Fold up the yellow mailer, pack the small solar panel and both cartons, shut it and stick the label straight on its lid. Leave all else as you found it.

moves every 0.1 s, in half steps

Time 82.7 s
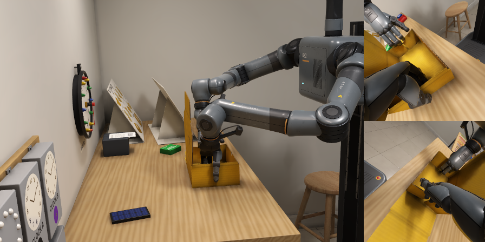C514 R518619635495595530505530405000t566595579i527580605m506585611r484579606e564564718 L521630568501597477506477403028t517474623i526430625m506429624r487458559e602578528

L495508497498500499500t501485496i499508498m500507497r500501502
L495510497496500498500i499509498m500508497
L496510498496500498500t501484496i499509498m500508498
L496510500496500498500t502484495i499509498
L496512500496498498500t502482495i499509498m500507498
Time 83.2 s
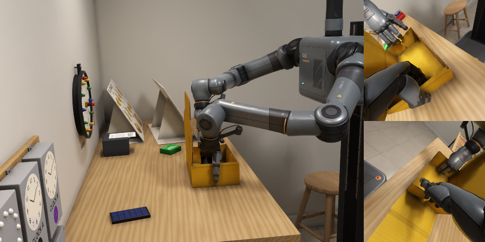C514 R518619635495595530505530405000t566595579i527580605m506585611r484579606e564564718 L521630567501596473506473404022t516471623i525432624m506432623r487459560e601578528

L496512500498498499500t502481495i499510498m500508498
Ri500503501 L496512500498500499500t502481494
Lt502480493r500500499
Lt503478493i499511497m500509497
R501532512 L495510502t503477492m500509497
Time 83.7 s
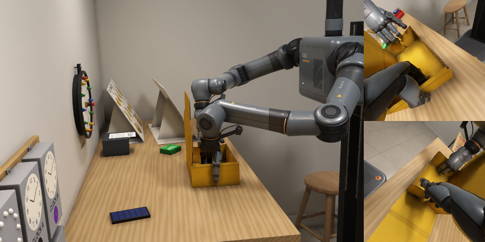C514 R518619635495595530505530405000t566595579i527581605m506585611r484579606e564564718 L521630567501596472506472404019t516470623i525434624m506434623r487458560e601578528

hold
Lt503475491i499511497m500509497r500500499
L496508500
Lt504474490i499512496m500510496
Ri500501502 L494506499505500498500t504473490r500500499
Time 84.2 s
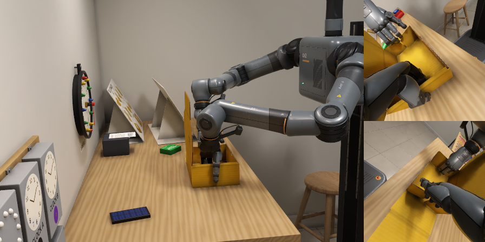C514 R518619635495595530504530405000t566595579i527582605m506585611r484579606e564564718 L521630567501596472505472404018t516469622i525435624m506435623r487458559e601578528

R502532510 L495502497507500499500
L496498495509498500500t504471489i499513496m500511496
L496496495509498500500t504470488m500511495
R502532510 L496494495509498500500
L494492494511498501500t505469486i499513495m500512494r500501499
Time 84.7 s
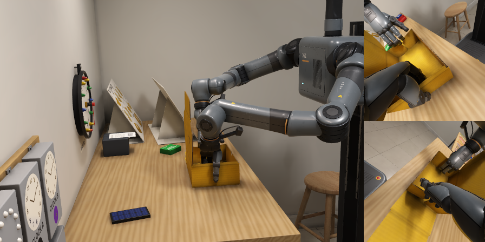C514 R518619636495595529504530405000t566595579i527580605m506585611r484579606e564564718 L521630567501597477505477403017t516469623i525436624m506436624r486456560e602578527

Ri500502501 L494494494509498500500t505468486m500513494
Lt505467485i499514495r500501499
Lt505466484i499514495m500514493
L494498494
Lt504471488i499512496m500512494r500501500
L495500497504496500500t501489497i500505499m500505498
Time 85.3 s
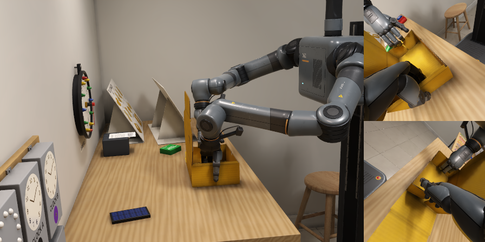C514 R518619636495595529505530405000t566595579i527581605m506585611r484579606e564564718 L521629567500598478504478403016t516469623i525436624m506436624r486455560e602578527

L494504499500496500500t500501500i500499500m500499500r500500501
L494508499498498499500t500501500r500501500
L493508501496498498500r500500499
L495510502494498499500
L494512503494500499500
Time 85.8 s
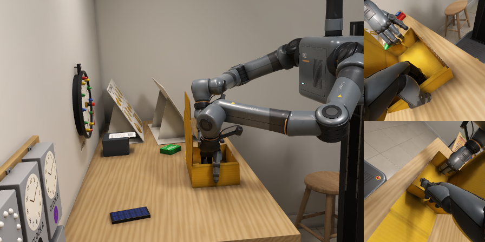C514 R518619635495595530505530405000t566595579i527581605m506585611r484579606e564564718 L521630567501596474506474404021t516471623i525434624m506434624r486455559e601578528

R501532512i500502502 Lt501501501i500498501r501504506
Lt501496500i500499501m500502500r501505507
L496508500t501491498i500502500m500503499r500503503
Lt501490498i500504499m500504499r500500497
Ri500503501 Lt500493498i500502499m500502499r500500497
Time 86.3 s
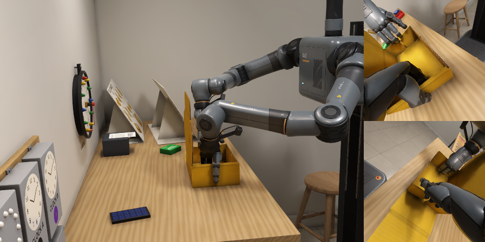C514 R518619635495595530505530405000t566595579i527580605m506585611r484579606e564564718 L521631567501596472506472404020t517471623i525434624m506435624r487459564e601578528

Lt500495499m500501500r500500497
Rr500506503 Lt501493498i500502499m500502499r500500497
Lt502480494i499508498m500508497
Lt504467486i499515495m500515494
R501532507 L496506500t505462482i499516494m500517493r500500498
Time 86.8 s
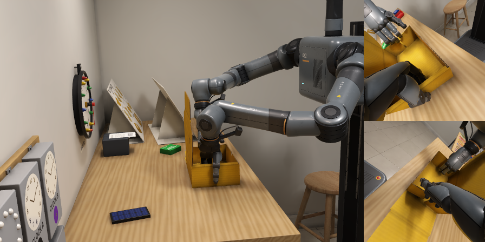C514 R518619635495595530505530405000t566595579i527582605m506585611r484579606e564564718 L521631567501596472505472404013t516469623i525439623m506439623r487458560e601578528

Ri500501502 Lt505462482i499514495r500499498
L496504503
R501532512 Lr500500498
Lt505466484
hold
L496504503t506465483
hold
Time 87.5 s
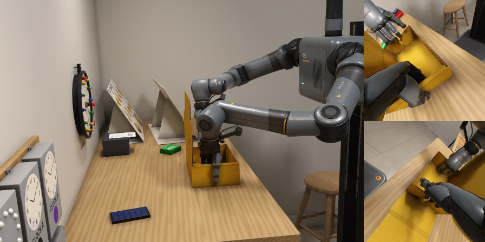C514 R518619635495595530505530405000t566595579i527581605m506585611r484579606e564564718 L521631566501596472505472404011t516467622i525440623m506440623r486456559e601578528

hold
L496502503503498499500
L497500501504498500500
L496496500509498500500
L494494499511498501500
L495492497511498501500
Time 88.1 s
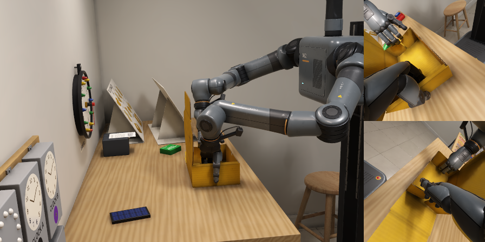C514 R518619635495595529505530405000t566595579i527581605m506585611r484579606e564564718 L521630567501597475505475403011t516468622i525440623m506440624r486455559e602578527

L496490495511498501500
Ri500503501 L494492494511496501500t506464482m500513493r500501499
hold
L491496495509496500500t506463481i499510496m500510494r500501499
Lm500510495
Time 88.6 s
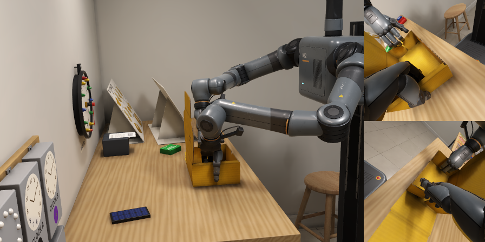C514 R518619636495595529505530405000t566595579i527581605m506585611r484579606e564564718 L522629567500598479504479402009t516468623i525442622m506442622r486454560e602578527

hold
hold
L494504494r500502499
L494510494507494499500
Ri500501502 L494512494
L493512496507496499500t505463481
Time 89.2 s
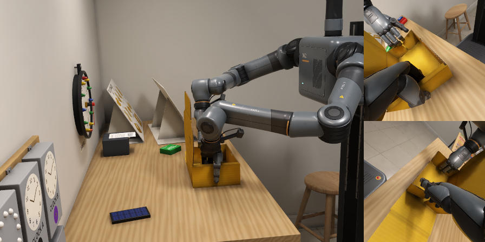C514 R518619635495595529505530405000t566595579i527581605m506585611r484579606e564564718 L522631566500598480505480402009t516468622i525442622m506442622r486454561e603578527

Li499509497m500509496
Lt504471488i500506498m500506497r500501499
L494510494t501490497i500502499m500502499r500501500
R502532510 L493510496t500501500i500499500m500499500r500500501
Lt500501500i500499500m500499500
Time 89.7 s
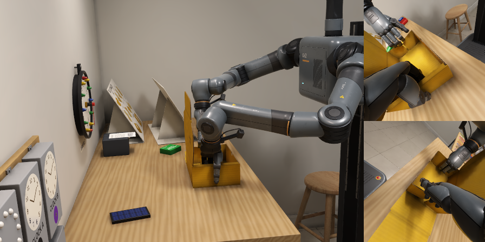C514 R518619636495595530504530405000t566595579i527580605m506585611r484579606e564564718 L521631567500598481505481402013t516470623i525441622m506441622r486454561e603578527

Lt500501500i500498500m500498500
Lt500501499i500498500m500498500
Lt500503499i500496500m500496500r500501500
Rr500505503 L497508494i500496500m500496500
L497504494i500498500
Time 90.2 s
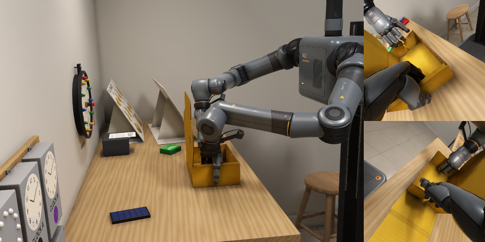C514 R518619636495595529504530405000t566595579i527580605m506585611r484579606e564564718 L521631567500598482505482402021t516474622i525436622m506436622r486454561e603579527

L495484493505498498500m500499500
Ri500503501 L496464491512498499500t501499501i500496502m500499502r501506506
L496464491518500500500t501498501i501494502m500501502
L498478492521500500500t500497501m500497501
L495490493525498500500t500497501
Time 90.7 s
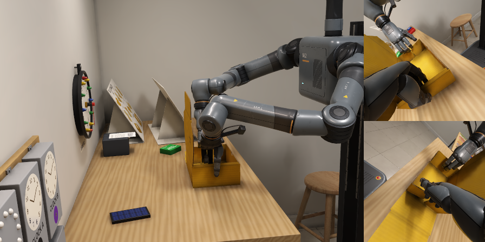C514 R518619635495595530505530405000t566595579i527581605m506585611r484579606e564564718 L521623566500600496506496400024t517472623i526430624m506432625r487459567e604578525

L495498493529500502500t500497500i500502500m500504499
L497502494529500502500t501496499i500504500m500507499r500500498
Ri500501502r500505502 L497504494527500501500t500496499
L496504495518500500500t500496499i500504499m500506498r500500498
Lt500495499m500507498r500500498
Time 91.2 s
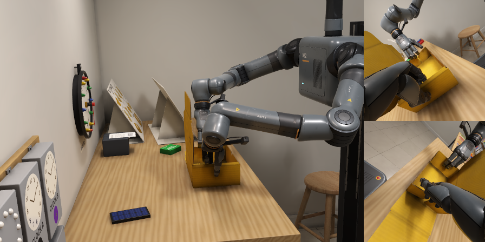C514 R518619635495595530505530405000t566595579i527581605m506585611r484579605e564564718 L521623565498598518506518402018t517469623i525434624m506434625r487459565e607580526

R502532510 Lt501494498i500503499r500500498
Lt501493498i500503499m500506498
Rr500505503 Lt501492498i500503500m500506498r500500499
L496504500t501492498i500503500m500506498
L496516500t501491498i500503500m500507498r500500499
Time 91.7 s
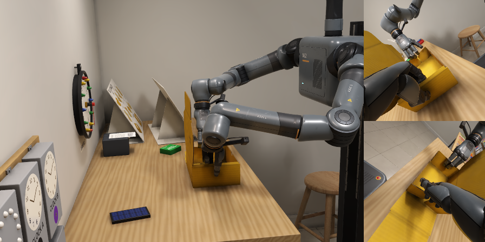C514 R518619635495595530505530405000t566595579i527580605m506585611r484579605e564564718 L521623565498598517506517402012t517466622i525437624m506438624r487459563e607580526

Ri500503502 L495528502t501490497i500504499m500507497
L495536502t501490497i500504499m500507498
Rr500505503 L496542503t501492498m500505499
Rr500505503 L496544503t500497499i500500501m500501500
L496540500t499500500i500498501m500498501
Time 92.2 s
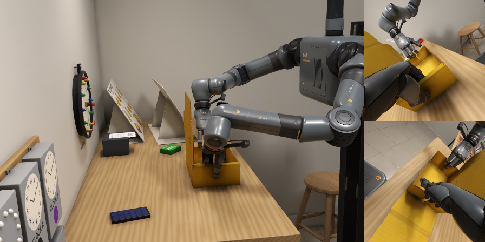C514 R518619636495595530504530405000t566595579i527581605m506585611r484579606e564564718 L521625566495598517505517402011t517467623i525439624m506440624r487458559e607581526

Ri500502501 L496528500t500500499i500496500m500496500e497498501
L496514498t500499500
L496500498
L496490498t500502501i500498501m500500501r500501507
L496490500t501488497i500506499m500508498r500500505
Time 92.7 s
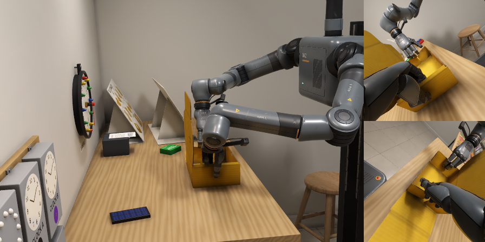C514 R518619635495595529504530405000t566595579i527581605m506585611r484579606e564564718 L521623566497598517506517402019t517470623i525434624m506435625r487460564e607580526

Lt503473490i499514496m500515494r500499500
Lt505463482i498519493m500520490r500500497
Lt505468483r500500497
Lt505468484i499516494m500518491r500500497
Lr500500497
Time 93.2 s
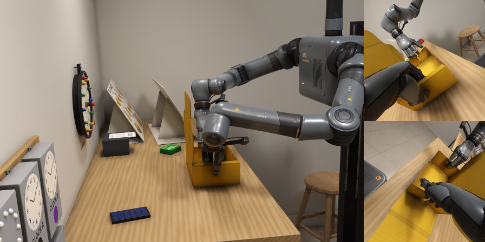C514 R518619635495595530505530405000t566595579i527581605m506585611r484579606e564564718 L521623565498599517506517402006t516462621i525440623m506440624r487459561e607579525

hold
Lt506469484r500499497
Ri500501502 L496504503
R502528510r500505502 L496516503
R502522510 L496528503r500499498
R502518510 L495534504
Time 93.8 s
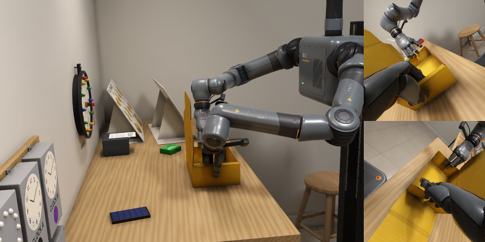C514 R518619636496595530504530405000t566595579i527581605m506585611r484579606e564564718 L521624565498598517506517402005t517462621i525440623m506440624r487458557e607580526

R501514507i500502501 L497544505t504476489i499512495m500513493r500499499
R499516506 L496544507t501492498i500504499m500504499r500500501
Lt500502501i500499501m500499501r500501501
Ri500502500r500501501 Lt500502501i500498501m500498501
R498518504r500500501 Lt500501499i500496500m500496500
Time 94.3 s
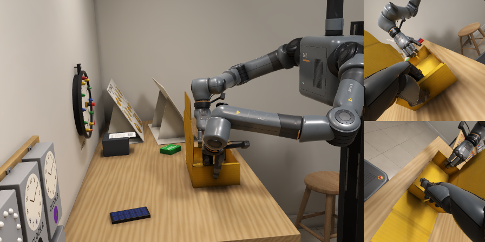C514 R519619636497595532504532405000t566595579i527581605m506585611r484581607e563563718 L521626565495598517505517402009t516466623i525440624m506440624r486457555e607581526

Lt500500499i500496500m500496500
Rr500501500 L498534499500500491500
R497516501i500502501r500501500 Li500501500
hold
Rr500501500 Lt500497499i500501500r500501503
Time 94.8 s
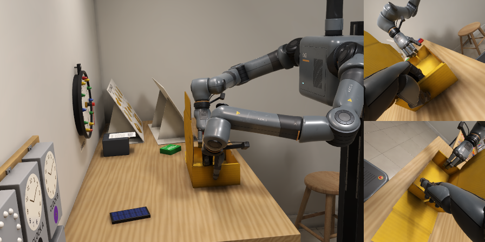C514 R519619637497595532504532405000t566595579i527581604m506585611r484580606e563563718 L521626566495598517505518402014t516468622i525438623m506437624r486458554e607581526

Rr501500500 L499532497r500501504
hold
R499516502 Lt500496499r500501505
hold
hold
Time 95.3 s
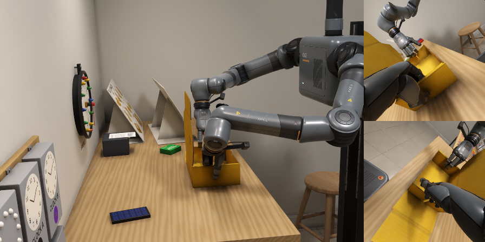C514 R519619637497595532504532405000t566595579i527581604m506585611r484579606e563563717 L521626566495598518505518402013t516467622i525438624m506437624r487459556e608581526

Lr500500505
L498534499
Ri500503502 L498536499t500497499
Rr500500499 L500538500
Lt500496498r500499505
hold
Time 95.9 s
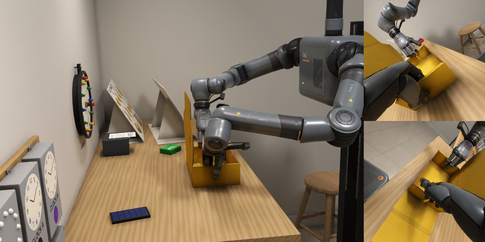C514 R519619637497595532504532405000t566595579i527581605m506585611r484579605e563563717 L521626565494598518505518402012t516466621i525438624m506437624r487458557e608581526

L499538502
Rr500500501
R498508504 L499536502t501502500i500496500m500496500r500500507
R499474506 L499530502497500489500t501510502i501489501m500490501r500499509
R498436508 L499524502495500488500t501517502i501486501m500488501r500500510
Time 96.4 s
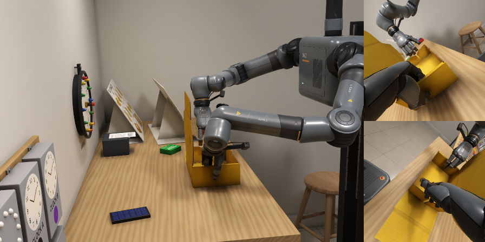C514 R519614638498594533505533406000t566595579i527583606m506585611r484579606e563562718 L520626565494598517506517402025t517472622i526431624m506430624r487458560e608581526

R494408506i500499499 L501516503493500487500t500515502r500500510
R495412504 L504510502494500490500m500495500r500501513
R495448502i500498499 L503506504495502493500t499503501r500499513
R497484501 L503502504495502493500i500499500r500498511
L500498504494502494500
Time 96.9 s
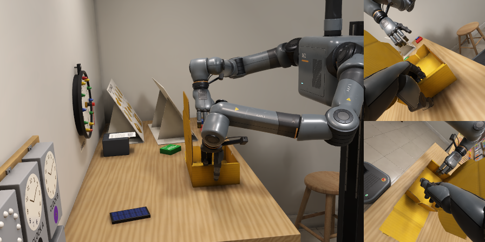C514 R519599638498594534505534406000t566595579i527581605m506585611r484579606e562556719 L521624566498599512506513401044t517484624i526423625m506423625r487459573e607580525

L501496503r500499504
L502498501497500496500r500500501
Lr500500499
Lr500501495
Lr500502493
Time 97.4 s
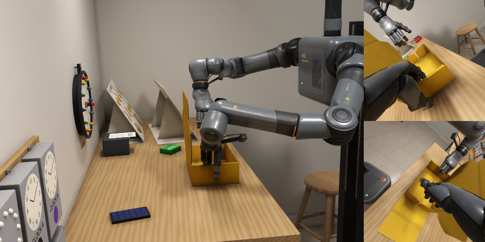C514 R519599638498594534505534406000t566595579i527581605m506585611r484579606e562555719 L521623566499599511506511401044t516484624i526423625m506423625r487459572e606579525

Lr500501494
hold
Lr500500498
R503500499 L504498500
hold
R502500501 L503500499
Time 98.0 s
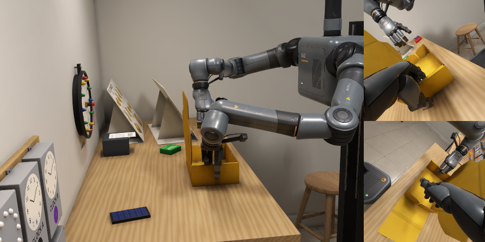C514 R519599638498594534505534406000t566595579i527581605m506585611r484579606e561555719 L521623566499599511506511401044t516484624i526423625m506423625r487460567e607579525

hold
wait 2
Rt505494504i500501504m500497500
Rt512471519i500508514m500488496r501491497
Rt501440536i501517518m500469482r502477489
Rt468417540i501517513m500466471r502467474
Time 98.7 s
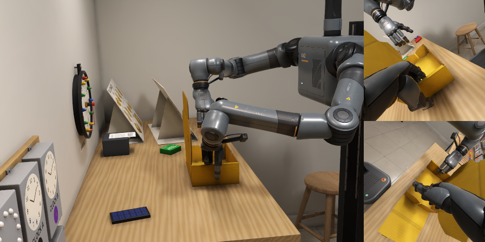C514 R519599638498594534505534406000t577567599i528592620m506569604r485568602e562555719 L521623565499599511506511401044t516484624i526423625m506423625r487460567e607579525

Rt446424524i501512504m500476472r502471470
Rt454451507i501506500r501486477
Rt476476497m500497493r500496489
Rt487490497m500498497r500499494
Rr500499496
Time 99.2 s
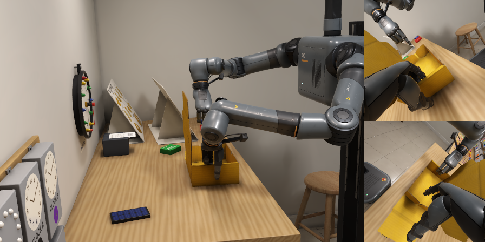C514 R519599638498594534505534406070t521489623i529605624m506545576r487541570e562555719 L521623565499599511506511401044t516484624i526423625m506423625r487460567e607579525

Rt496499500i500498501
R498504504496502500500t499506502i499489502 L502474501493500501500
R494510511491506500500t500512502i499484501 L501432503485500499500
R493512517487508500500t500514501i499488498e517504527 L500416509485496499500t500506500i501494500m500494500
R492514519484506501500i500491493 L499430520489490499500i501493500
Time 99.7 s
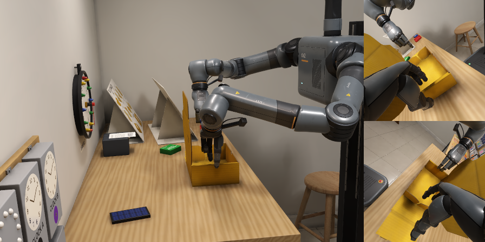C514 R518601640499596528502528404054t517497624i527590625m506544575r487540567e564556723 L521612566500600503507503400047t516485624i526422625m506421625r487460567e606575523

R492516519484506501500i500490486 L500458525494480499500m500495500
R492516516484508501500i500489486 L499482531498472499500i500498500
R492514516484508501500t499501496i499490492 L498498533500468500500
R493514517486506501500t500506491i499491497 L497500535502466501500
R493516517486506501500t500511485i499496500 L499502536502466501500
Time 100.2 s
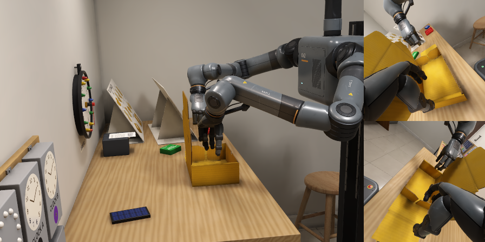C514 R516605644500599514495514401035t517506621i526573609m506544575r487540567e570560730 L521606574500600500533500405057t516490624i527416625m506416625r487460567e608575522

R493516517485508499500t500510487i499497500 L498506533499466502500
R493516517485508499500t500510492 L498516529499470502500
R494516515484508501500t500503500i500498499 L499528527502476501500
R494520520487506502500t500505498i499492497m500500498r500500498 L500554518502486501500
R494528524490504502500t500501499i500499500m500500499r500501500 L499580506500494500500
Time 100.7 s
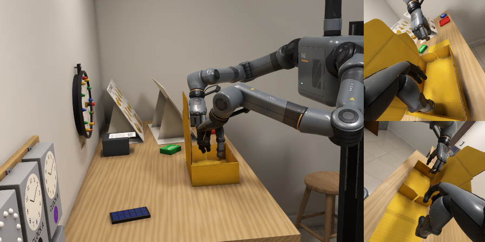C514 R514610649500600500489500401020t517519609i526568608m506544575r487540566e577563736 L521613582500600500555500416057t516490624i527416625m506416625r487460567e611580523

R493532526493502501500t500503498i500499500 L500592500
R496534525493502501500t500502500i500504501m500500501r500500501 L500586500
R498534526493502501500 L500570500
R498534526493502501500 L500552500
R498534526493502501500 L503532499
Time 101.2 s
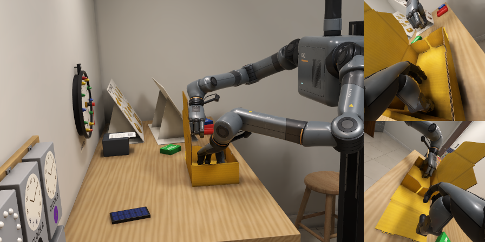C514 R513619655499600492487492401018t517522607i526569609m506544575r487540567e582566739 L520632582500600500556501417057t517491624i527417625m506417624r487460567e614586527

R498536526493502501500 L504524497
R496538525493500501500
R494536524493500501500
R493528517496502500500
hold
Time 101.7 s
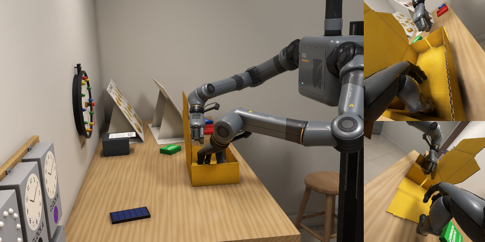C514 R513628662498599486486486402018t517523607i526569609m506544575r487540567e587570740 L520632582499600500556500417057t517491624i527417624m506417624r487460567e614586527

Lm500498501
R498500499500500500500
Lt501498500i500499501
hold
hold
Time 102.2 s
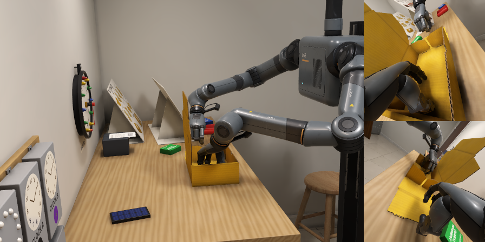C514 R513628662497599486485485402018t517523607i526569609m506544575r487540567e587570741 L520632582499600500556501417057t517491624i527417625m506417625r487460567e614586527

R494502499 L504526497m500498501
R492502498
Li500499500m500497500
hold
Lt500498500
hold
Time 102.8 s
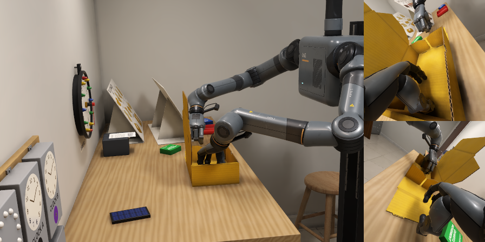C514 R512628662497599486485485402018t517523607i526569609m506544575r487540567e587570740 L520632582499600500556501417058t517491623i527416625m506416624r487460567e614586527

R496508500
R496524503 Li500499500
R497540505 Lt501497500m500499501
R495544504
R496540500
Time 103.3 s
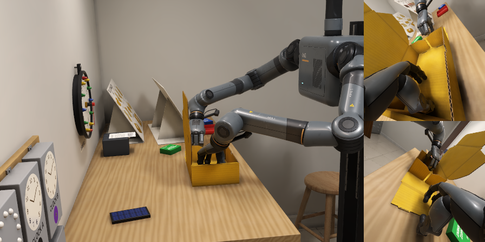C514 R512636663498599485485485402018t517523607i526569609m506544575r487540567e587573739 L520632582499600500556501417058t517491623i527416625m506416624r487460567e614586527

R498524490 Lm500500501
R500512482e492502494
R499510481e493500496
R499508486496500498500t500501501 Lt501497501
R499502488489498499500t500501501
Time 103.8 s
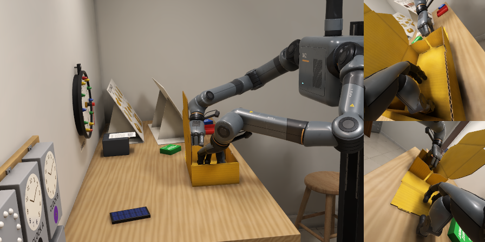C514 R512636662497599485485485402019t517521608i526569609m506544575r487540567e586573738 L520632582498600500556501417058t517491623i527417625m506416625r487460567e614586527

R499494488481498501500t500502501 Lt501496501
R498484487474500502500 L504526497
R498478487467500503500t501504499 Lt501495500
R498474490461500504500t501506498 L504526497i500498500
R499474488461500504500
